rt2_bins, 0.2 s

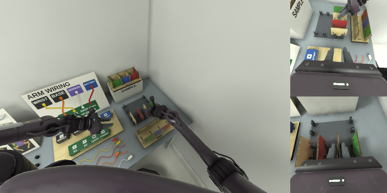R 567 86 69, 50 48 -72, 69 -72 0, 19. L 377 282 151, 50 -52 -69, -73 -69 0, 29. Base. Head 11 50. Camera 130 17 749, 63 12 -77, 19 -98 0

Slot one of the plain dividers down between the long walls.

0 128 128 128 128 128 128 255 128 128 128 128 128 128 188 128 128 128 128 128
